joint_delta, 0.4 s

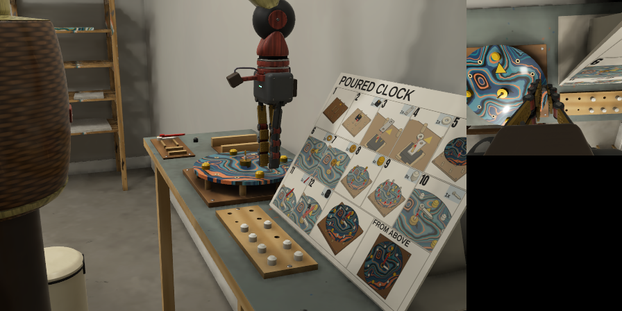R joints 13 40 40 77 -1 23 -12, 591 -132 89, 0 0 -100, -1 -100 0, 11. Torso joints 472. Base. Camera 200 -1029 369, 31 91 -27, 95 -32 -1

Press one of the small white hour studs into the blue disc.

R443542466443508546549489 B500500500
